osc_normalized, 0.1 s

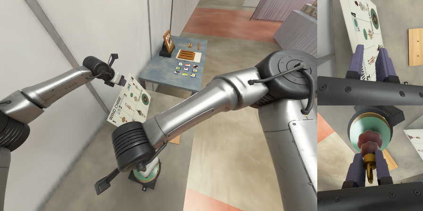R 305 38 358, 0 0 -100, 69 72 0, 21. L 726 160 353, 46 -30 -84, -54 -84 0, 25. Base. Camera 234 -7 749, 61 -6 -79, -9 -100 0

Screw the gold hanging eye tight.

[0.000, 0.000, 0.000, 0.001, 0.007, -0.316, 0.75, 0.000, 0.000, 0.000, 0.000, 0.000, 0.000, 0.48, 0.000, 0.000, 0.000]
